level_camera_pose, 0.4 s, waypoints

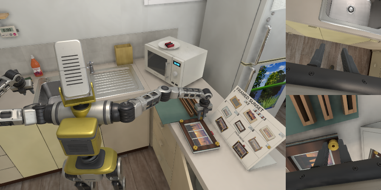R 404 958 993, 0 100 0, 98 0 21, 24. L -744 722 990, -14 87 47, 96 0 28, 40. Base. Camera 1007, -1 60 80, 100 1 0
R601739498500600500598500521024 L314680498486587547596500528040 B500500500

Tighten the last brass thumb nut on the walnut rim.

R601740498500600500595500470018
